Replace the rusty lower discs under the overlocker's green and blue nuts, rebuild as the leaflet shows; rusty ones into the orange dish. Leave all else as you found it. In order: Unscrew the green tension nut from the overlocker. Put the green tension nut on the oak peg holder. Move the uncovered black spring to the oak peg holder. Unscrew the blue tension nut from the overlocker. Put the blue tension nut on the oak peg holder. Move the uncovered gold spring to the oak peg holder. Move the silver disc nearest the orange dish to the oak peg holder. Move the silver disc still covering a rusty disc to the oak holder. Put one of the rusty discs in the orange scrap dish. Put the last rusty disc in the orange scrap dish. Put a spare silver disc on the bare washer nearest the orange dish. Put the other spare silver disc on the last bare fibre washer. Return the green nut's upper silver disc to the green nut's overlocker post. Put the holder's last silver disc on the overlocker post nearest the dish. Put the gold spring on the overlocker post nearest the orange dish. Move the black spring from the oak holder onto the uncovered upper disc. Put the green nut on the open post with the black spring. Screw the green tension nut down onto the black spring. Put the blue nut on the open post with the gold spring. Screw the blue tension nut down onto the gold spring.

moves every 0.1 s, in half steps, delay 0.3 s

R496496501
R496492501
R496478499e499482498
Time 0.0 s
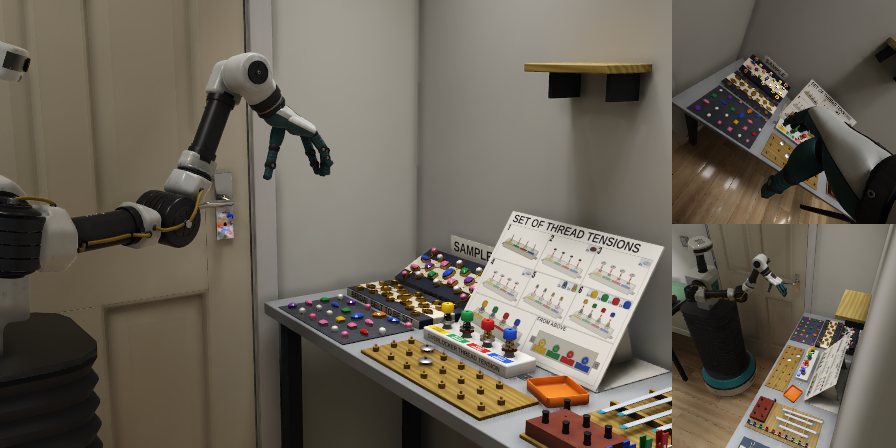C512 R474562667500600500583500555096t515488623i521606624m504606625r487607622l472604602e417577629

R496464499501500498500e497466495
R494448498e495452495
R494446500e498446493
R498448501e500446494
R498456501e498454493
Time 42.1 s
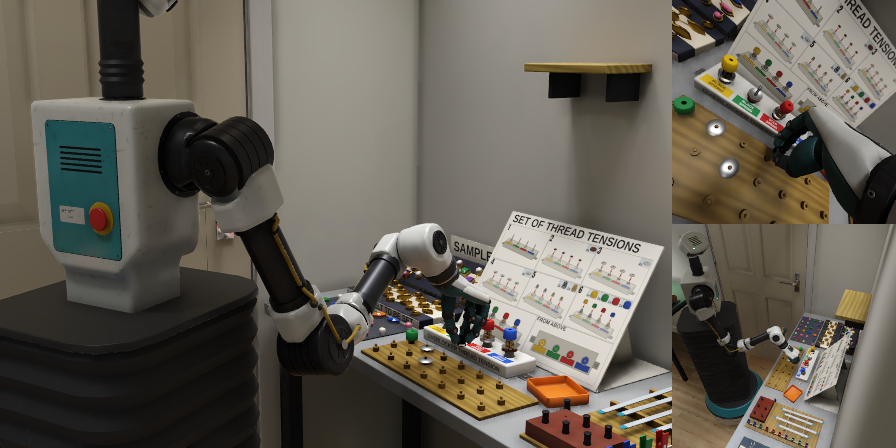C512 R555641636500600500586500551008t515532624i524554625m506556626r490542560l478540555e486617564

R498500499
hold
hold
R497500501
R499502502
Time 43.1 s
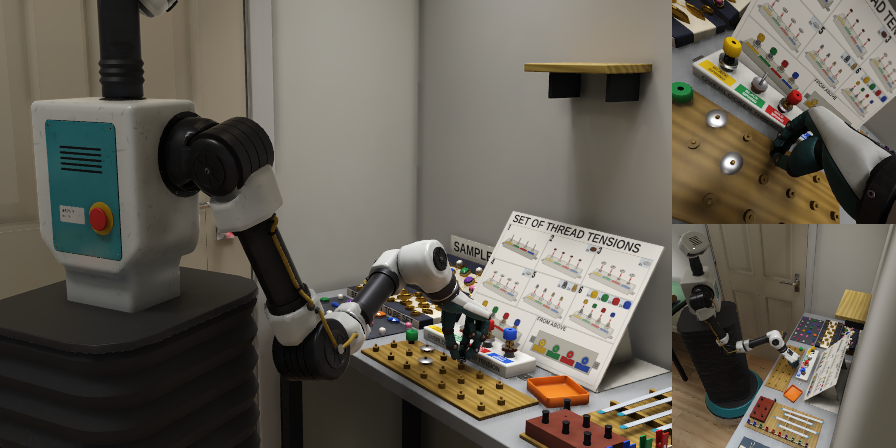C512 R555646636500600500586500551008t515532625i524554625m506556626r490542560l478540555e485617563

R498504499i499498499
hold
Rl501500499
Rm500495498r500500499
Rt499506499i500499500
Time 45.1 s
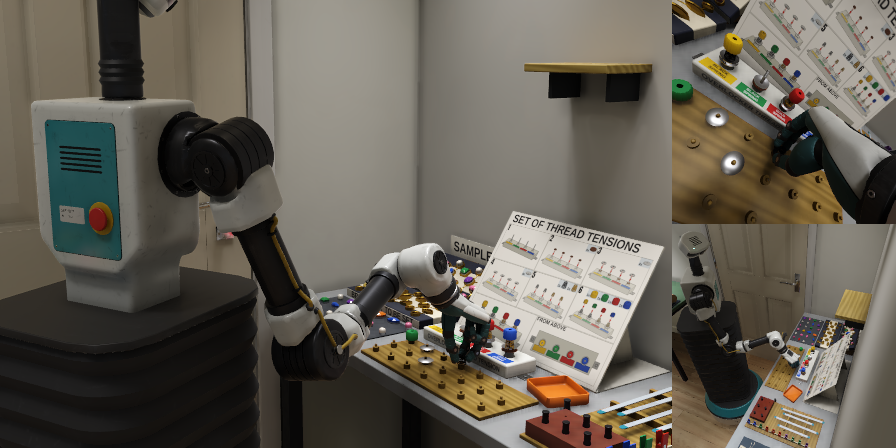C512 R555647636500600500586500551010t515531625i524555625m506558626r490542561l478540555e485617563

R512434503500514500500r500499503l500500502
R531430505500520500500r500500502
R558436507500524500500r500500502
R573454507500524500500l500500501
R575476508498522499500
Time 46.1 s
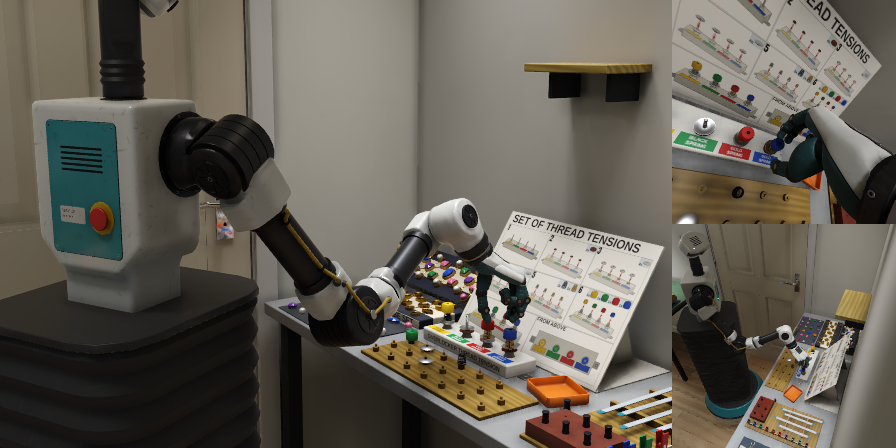C512 R576629638499600500597501524033t515523625i524570625m506571625r490540566l478540559e500606577

R496520498
R496508498
hold
hold
hold
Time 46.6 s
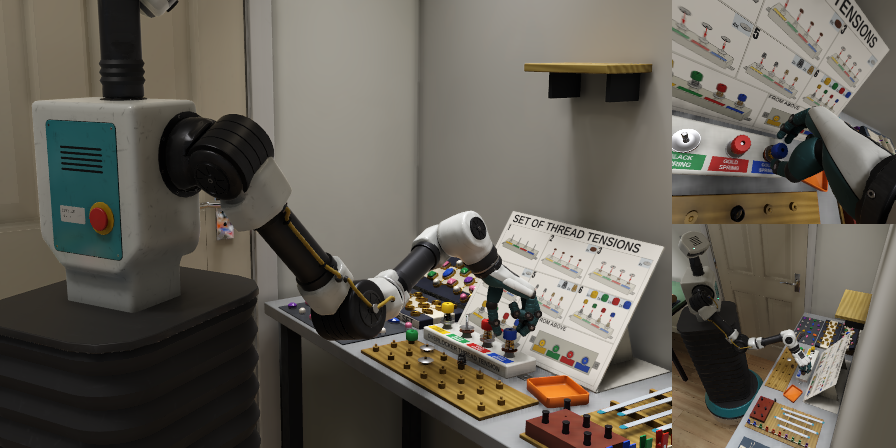C512 R579636638499600500598501518033t515523625i524570625m506571625r490540566l479539560e500606578

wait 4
Rt500506500i500495500m500495500
hold
Rt500506500i500495500m500495500
Rt500505500i500495500m501495500
Rt500500499i500495500m501495500
Ri500495500m500499500
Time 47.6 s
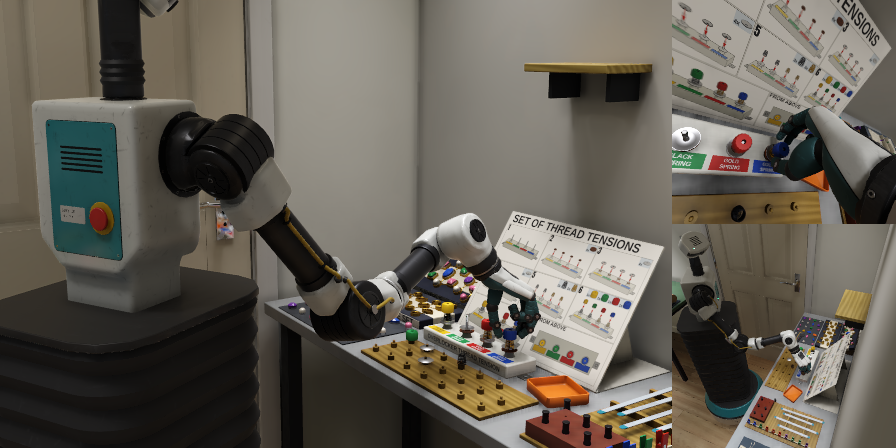C512 R579636638499600500598501518024t515527625i524566625m506567625r490540566l479539560e499606578

Rt500504499i500499500m500498499
Rt501512498i499497499m499495498r500500499l500500499
Rt501518496i499495498m500493497r500500497l500500497
Ri499494497l501500497
Ri499493498m500492497r500500497
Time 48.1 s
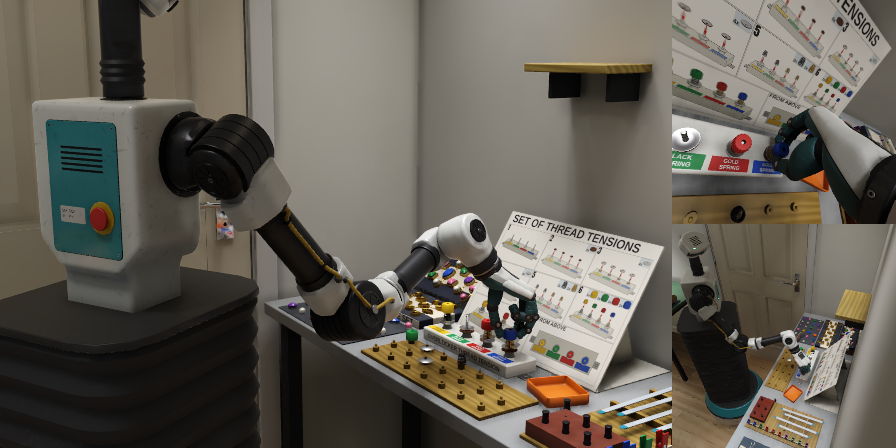C512 R579636638499600500598501518019t515528625i524562626m506564626r490540566l479539559e499606578

Rr500500497l501501498
Rl501500498
Rr500500497l500500498
Rl500500498
R498496499501484498500r500501497l500500498
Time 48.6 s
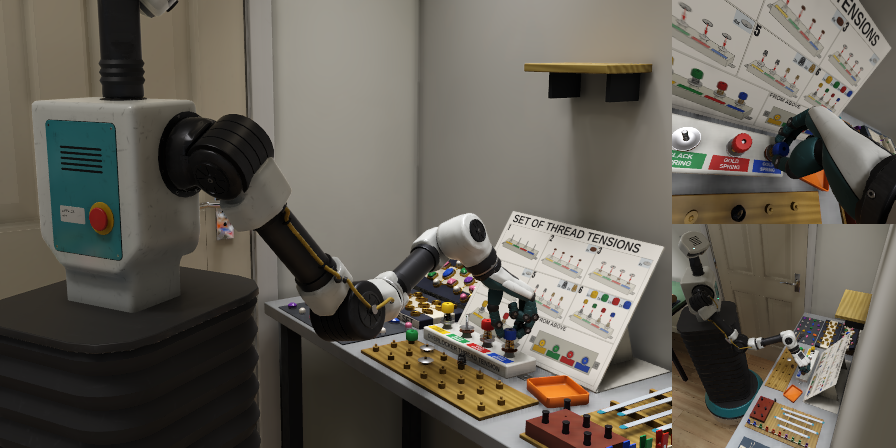C512 R579636638499600500598501518018t515530625i524561625m507564625r490540561l479539555e499606578

R498496499501456498500
R498496499500438500500t502517495r500501498l500501498
R498496499500432500500t502518495r500501498
R498496499500430500500t501520494i498492497m499491497
R497496501500428500500t501522492i498491496m499491496r500501499l500501499
R497496501503444499500r499501499
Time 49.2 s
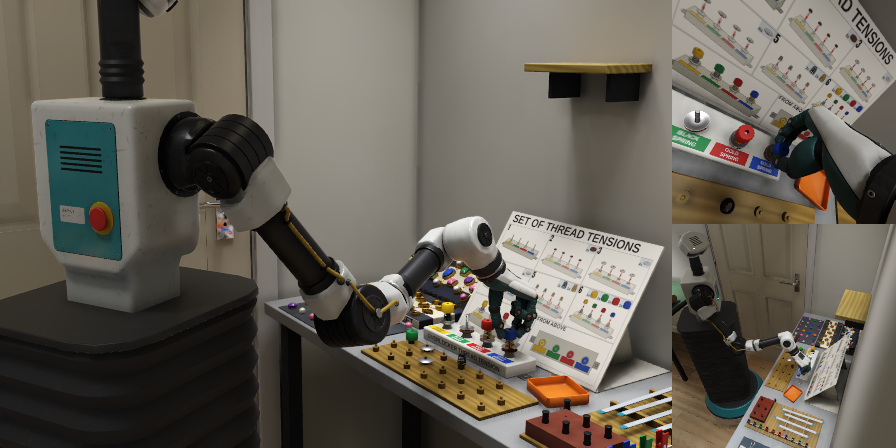C512 R579636638500600500590500544017t516530625i524561625m506563625r490541558l479540552e502607572

R497494501503474499500t500521493
R499494502r500501499
hold
hold
Rt500511497i499495499m500496498
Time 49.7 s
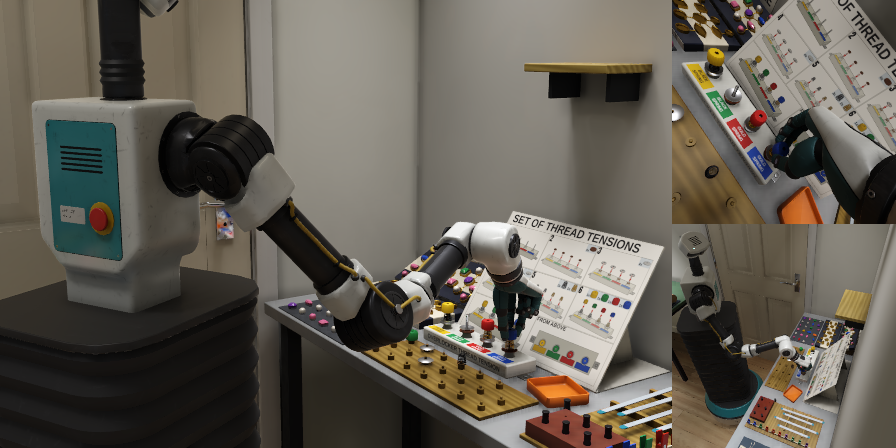C512 R578636638500600500557500582017t516530624i524561625m505563625r490542556l478541551e509603563

Rt501500500i500500501m500499500
R499494502500500500500t500498500i500502500m500502500
Rt500497500i500504500m500504500
Rt499491500i500511500m500511500r500498502l500499501
Rt499489499i500511500m500511500r500497504l500499503
Rt499492499i500508500m501507500r500498506l501497504
Rt499498500l501499506
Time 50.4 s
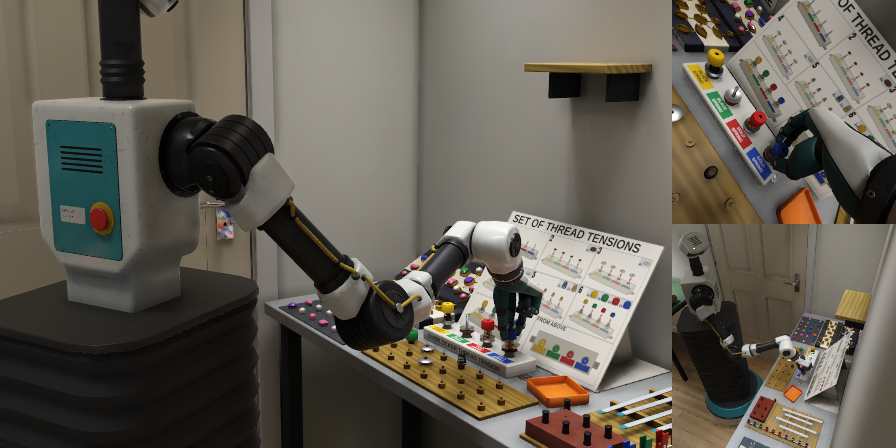C512 R579636638500600500557500582025t517526625i524565625m505566625r490543556l478541551e509603564

Rl500500504
Ri500501500r500500502l500500502
R491498490t500501500r500500502l500500502
R483496478r500500502
R476494479r500500502l501500502
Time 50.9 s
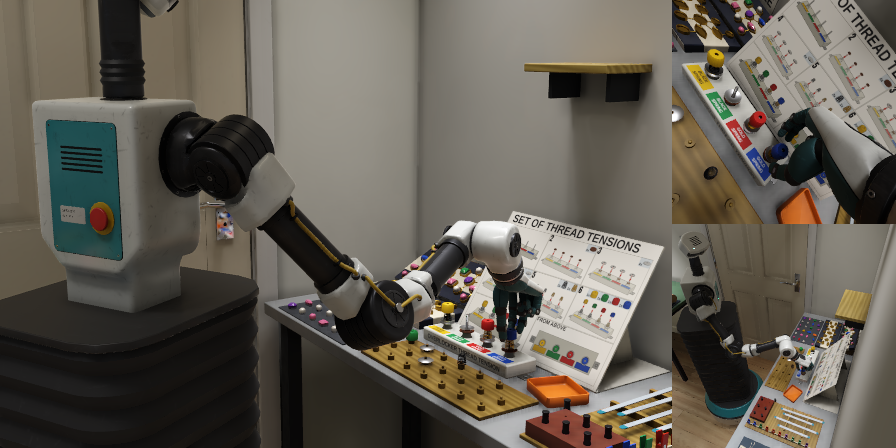C512 R579636638500600500557500582042t515517625i524575625m506575625r490540562l478539557e509603564

R472496494500504500500r500500502
R470498504499506502500
R468498504499506502500
R473498497500506500500m500492499
R476498490500508500500m500490498
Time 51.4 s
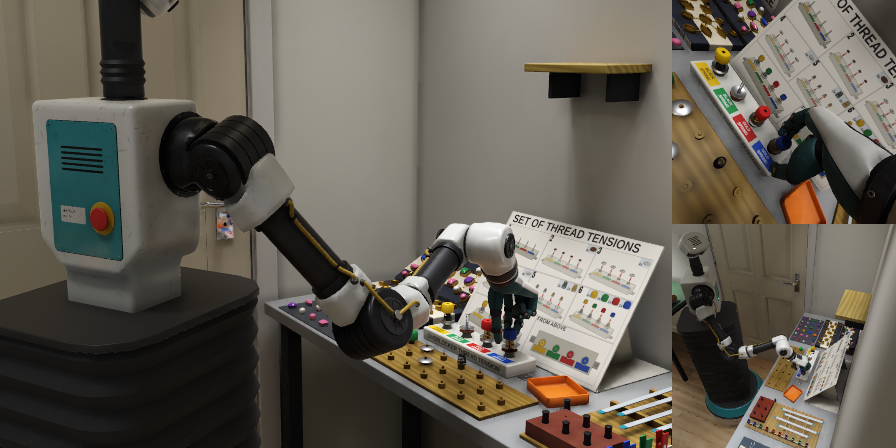C512 R575636636500600500558500581045t515518625i524576625m506581626r490540565l479539560e507606559

R481498483500508500500m499489498
R486498481497508501500m498489498
R493498480498508499500
R498498480498508499500
R504500476497508501500
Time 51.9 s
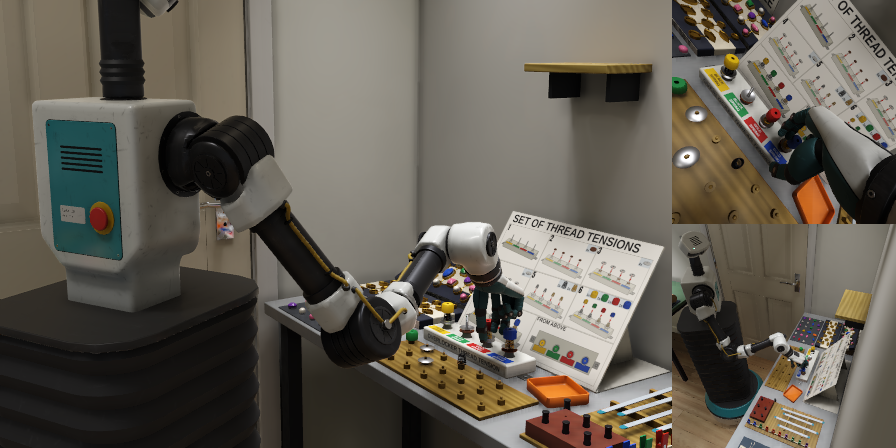C512 R568636635500600501563499578042t515518625i524576625m507575625r490540566l479539560e504608556

R511502474499508502500m498500500
R517504477499508502500m499503501
R519504480497508501500m499504501
R522504485497508501500m500504501
R519500495499508502500m500503501
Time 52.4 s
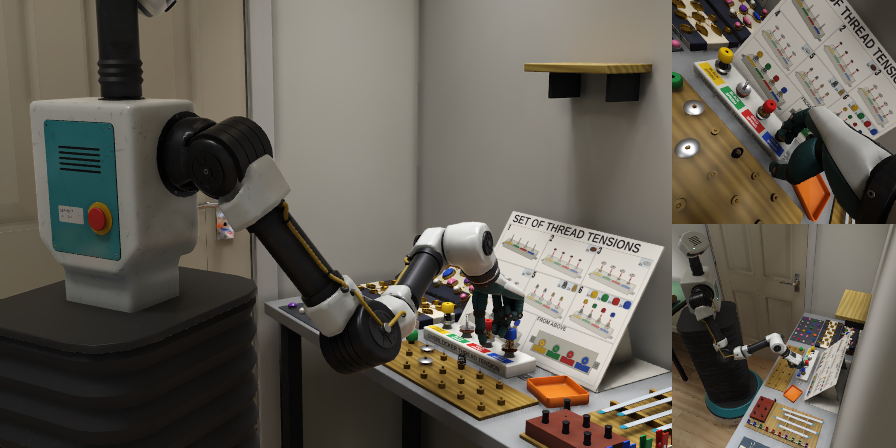C512 R569635629501600501568499574039t515518625i524576625m506570624r490540566l479539560e505608550

R518498503500508500500m501502501
R515498511500508500500i500505501
R514498517500508500500i501508501
R513498521500508500500i501510501
R509500525500506500500i502513502
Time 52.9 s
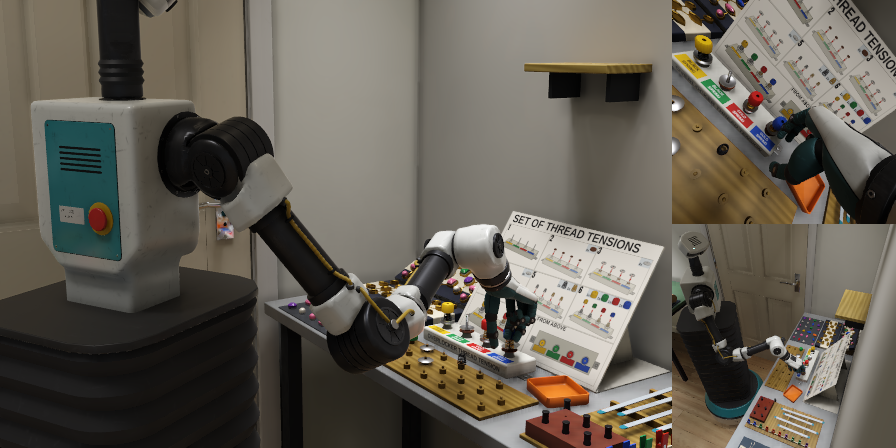C512 R574635627500600500572500569039t515518625i523570625m506574625r490540566l479539560e507606550

R500500530500506500500i503514501
R490498533498506499500i503509500
R481498533499506502500
R478498530499506502500i502499500
R476496525500506500500i500495500
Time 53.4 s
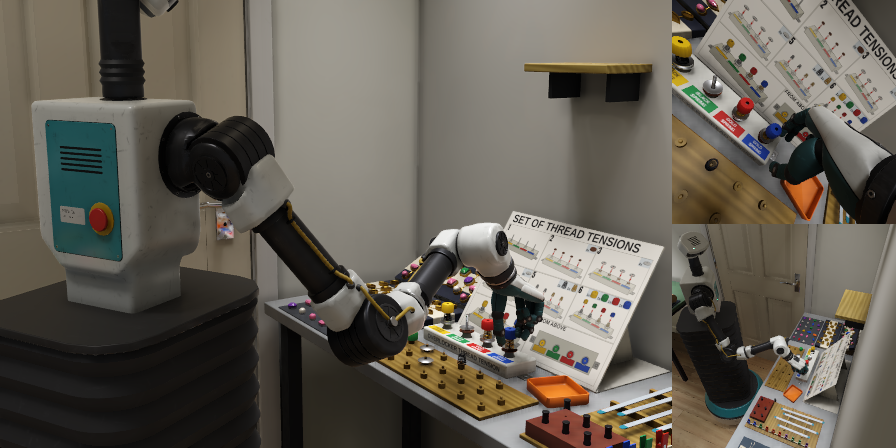C512 R578635630500600500577499564043t515518625i523579626m506575626r490540566l479539560e506607557

R472496520500506500500i499494500m501498499
R471498511500506500500i499494500m501494498
R472498503500506500500i499497500m501492498
R476498496500506500500m500490498
R479496489500506500500m499490498
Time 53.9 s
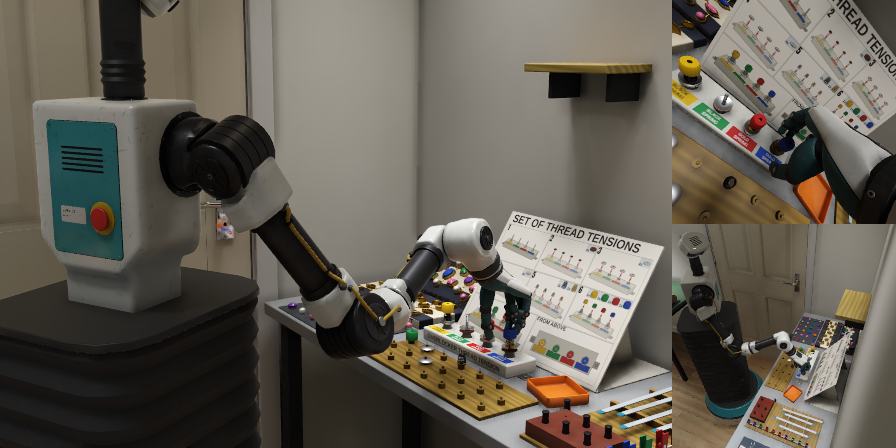C512 R573635638500600500581500559047t515518625i524578626m506582626r490540566l479539560e500609567

R482496486500508500500m498490498
R486496483500508500500m498493498
R491498481498508499500
R498498475497508501500m498496499
R505500469497508501500m498499500
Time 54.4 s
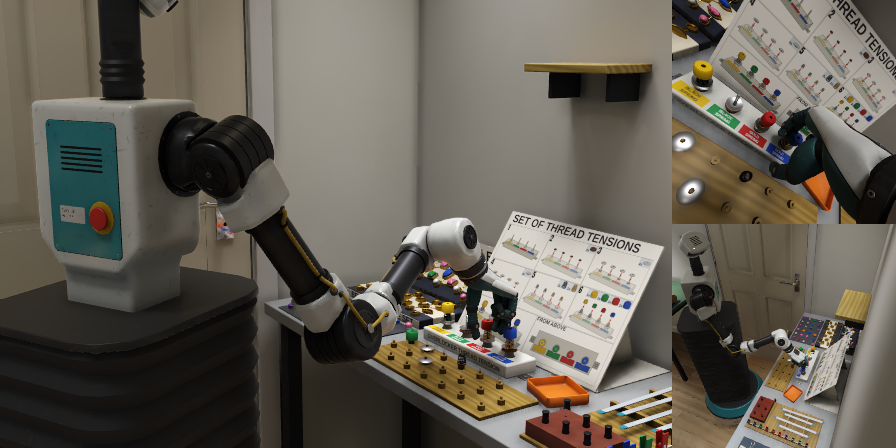C512 R568635638500600501584500555042t515518625i524576626m508575625r490540566l479539560e497611566

R512504468497508501500m498502502
R516504474499510502500m498504502
R517504481499508502500m499505502
R516500489500508500500m500504501
R517500496498508499500m501503501
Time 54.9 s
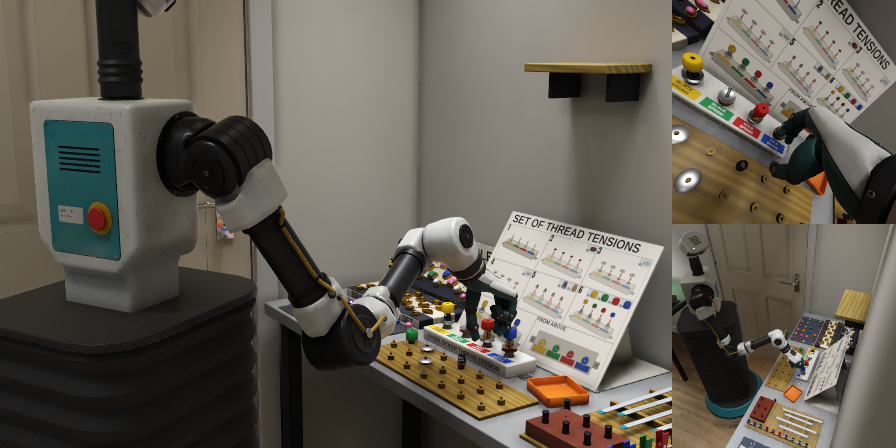C512 R568635631501600500587499549039t515518625i524576625m506570624r490540566l479539560e498611560

R518498503497508501500i500506501m501502500
R518498510499508502500i500509501
R517500516500506500500i501511501
R515500522500506500500i502513501
R508500527500506500500i503514501
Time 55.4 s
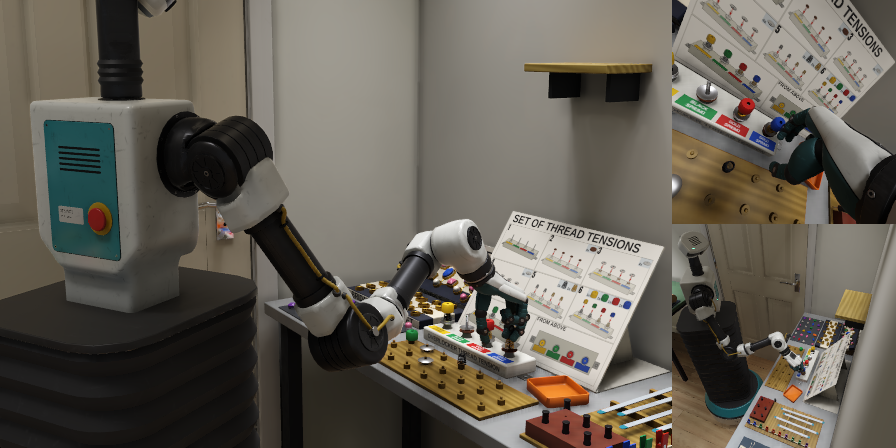C512 R572635629500600500591500542038t515518625i522568625m506575625r490540566l479539560e500610561

R500498530500506500500i503508500
R494496534500506500500
R491496527i502499500
R494496513500502500500i501496500
Ri499494500
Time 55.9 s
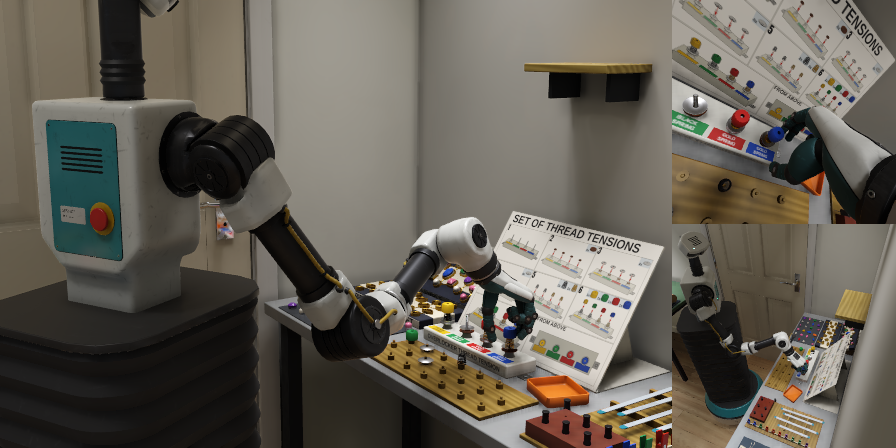C512 R575635634500600500593500536046t515518625i524583625m506576625r490540566l479539560e499609569

R495496502i499494500m501497500
Ri499496500m501496500
R497496507t500505500i499500500m501499500
R501498518i499501500
R499498523500502500500t500502500i499498500m500497499
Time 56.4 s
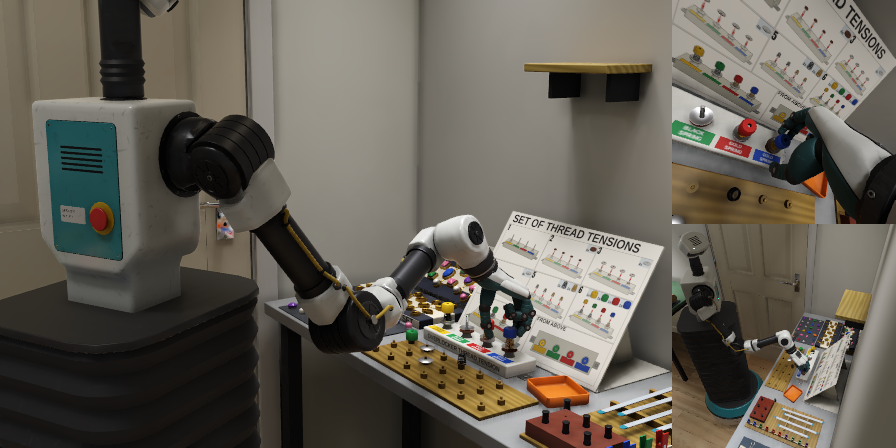C512 R575635637500600500594500535045t515518625i525578625m506578626r490540566l479539560e499609571

R491496520500504500500t501508498i499493499m500493498r500500499l500500498
R486494513t501519495i499487498m500488497r500500497l500500497
R480496507500502500500t502526492i499486497m500485496
R502496505500504500500t501518494m500487496r500500497l501500497
R550498506t499484504i501505502m499499501r500500502l500500502
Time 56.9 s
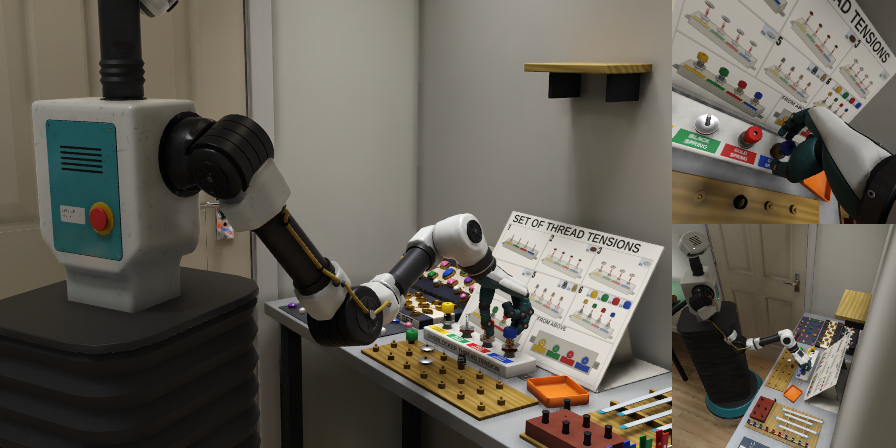C512 R575635641500600500594500533037t515524624i523575625m506575625r490540565l479539559e498607576

R561496500500504500500
R529494489r500501503
R497496481t498491501r500500502l500500501
R491498475499502497500t496494501
R499498471499504497500t494494501
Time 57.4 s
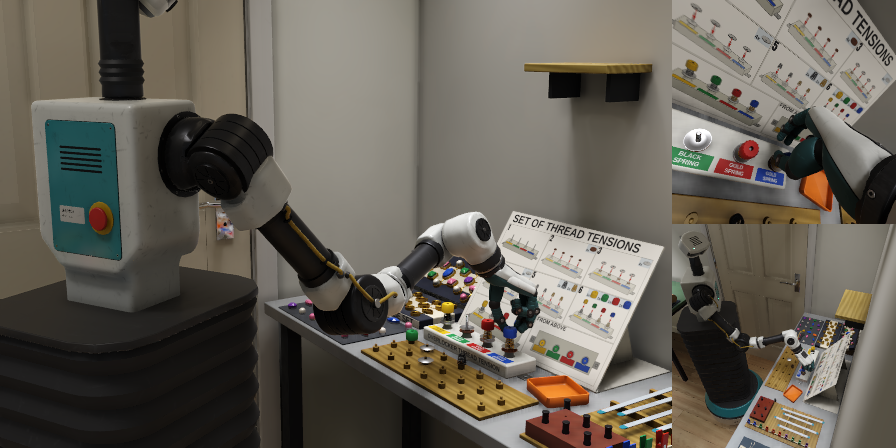C512 R582635643499600500595501530027t518528623i523569625m506570625r490540565l479539559e502603580

R507498473500504500500t493497501
R515498480
R519498486498502499500t495504500
R496498483498504499500t497506499
R452498471t499507499
